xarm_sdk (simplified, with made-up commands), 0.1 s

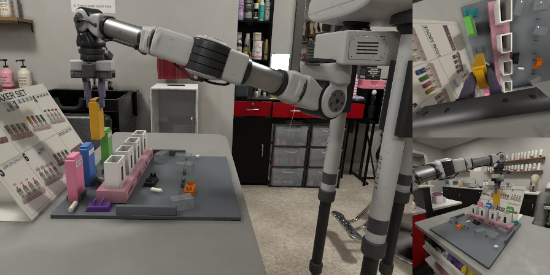R 879 -39 228, 0 0 -100, -100 1 0, 25. Base. Camera 589 871 379, -3 -96 -26, -100 3 2
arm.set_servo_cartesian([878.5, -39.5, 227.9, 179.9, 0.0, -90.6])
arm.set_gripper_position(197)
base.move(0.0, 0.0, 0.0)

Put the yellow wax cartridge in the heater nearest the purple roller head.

arm.set_servo_cartesian([854.5, 4.1, 248.6, 179.8, -0.1, -91.0])
arm.set_gripper_position(106)
